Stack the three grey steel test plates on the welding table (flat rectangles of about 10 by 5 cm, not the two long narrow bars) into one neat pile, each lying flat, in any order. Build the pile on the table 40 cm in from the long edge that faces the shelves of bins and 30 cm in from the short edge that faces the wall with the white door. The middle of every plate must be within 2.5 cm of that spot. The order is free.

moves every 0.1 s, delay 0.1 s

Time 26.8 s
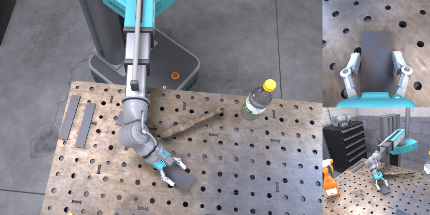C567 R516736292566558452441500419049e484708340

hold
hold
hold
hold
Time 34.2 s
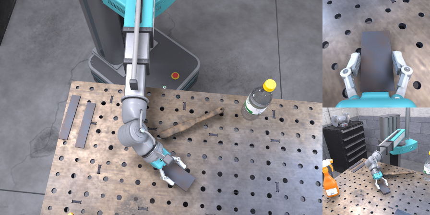C567 R516735293567556451441500419049e483708341

hold
hold
hold
hold
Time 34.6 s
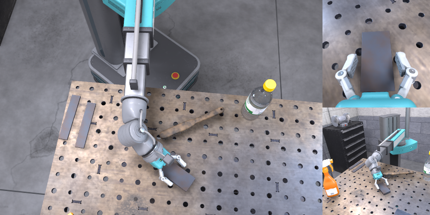C567 R516735293567556451441500419062e483708341

hold
R499498500499500499500
R497494502498500497500
R491490506496500495500
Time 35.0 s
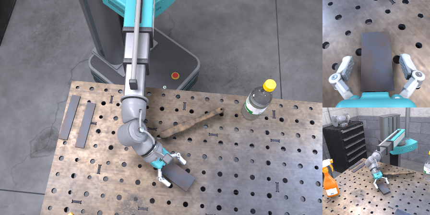C567 R516735293568554451441500419070e483708341

R483486512494500493500
R476486518495500493500
R472489521496500494500
R473492520497500496500
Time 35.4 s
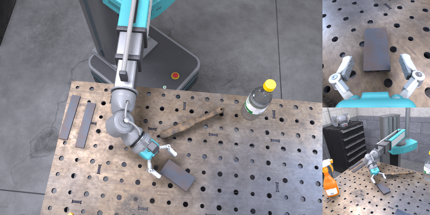C567 R507729299573544447441500419070e475708348

R476495518498500498500
R482496513499500499500
R488497509499500499500
R492499505
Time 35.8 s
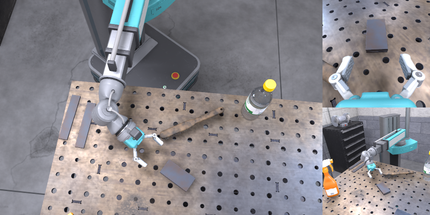C567 R498727306574540446441500419070e465708356

R497500502500500499500
hold
hold
hold
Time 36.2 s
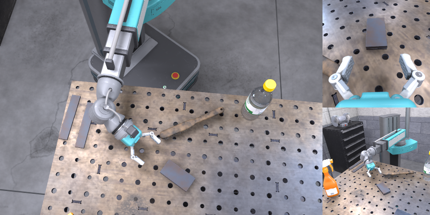C567 R496727307575539446441500419070e464708358

hold
hold
hold
hold
